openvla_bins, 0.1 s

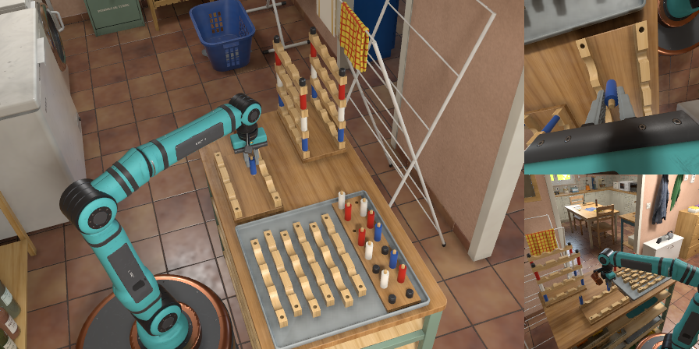R -34 -43 1872, 9 70 71, -96 26 -13, 21. Base. Camera 2300, -8 -70 -71

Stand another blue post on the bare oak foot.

115 119 138 128 128 128 0 128 128 128
